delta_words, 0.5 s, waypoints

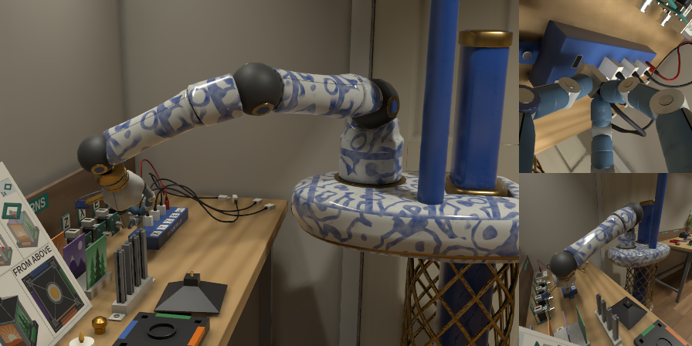R -271 425 1327, 14 68 72, 12 -73 67, 8, tips 0 -21 147, 7 0 144, -8 0 144. Base. Camera 510, 0 25 97, 100 0 0

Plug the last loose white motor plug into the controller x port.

R right 2 down 6 away 3 tipaway 1 ccw 2 close 2t500500500i487499493m515498492 B501500500
